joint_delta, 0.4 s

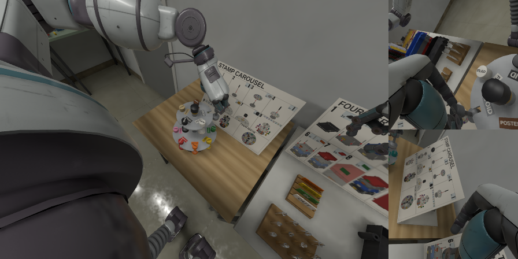R joints 89 58 -49 124 81 -75 -2, 621 -163 314, 10 -5 -99, 50 87 0, 16, tips 21 33 153, 23 83 154, 9 55 93. L joints -35 102 58 133 119 -50 -76, 496 220 252, 32 -12 -94, 35 94 0, 6, tips 21 -40 153, 24 -77 154, 9 -55 79. Torso joints 439. Base. Head 44 57. Camera 186 48 620, 39 38 -84, 69 -72 0

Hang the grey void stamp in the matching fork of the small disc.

Rt500500500i500500500m500500499 L500483498498515487483494t503476491i504524491m500500500 B500500500 E500500
